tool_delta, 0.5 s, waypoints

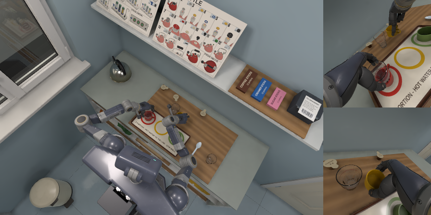R 225 1433 591, 1 94 35, 98 -8 18, 60, tips 15 8 124, 24 84 125, 6 83 125, -10 42 56, -22 42 51. L -27 1431 614, 17 98 -9, -84 9 -54, 69, tips 15 -5 124, 23 -89 126, 6 -89 125, -10 -42 56, -22 -42 51. Base. Camera 2347, 5 91 42, 100 -5 0

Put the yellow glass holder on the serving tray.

R472382483500501500486t501514499i499493500m500492499r500502499l500500501 L505497456499501499524t500512500i500490500m501488500r500500509l501502505 B500500500
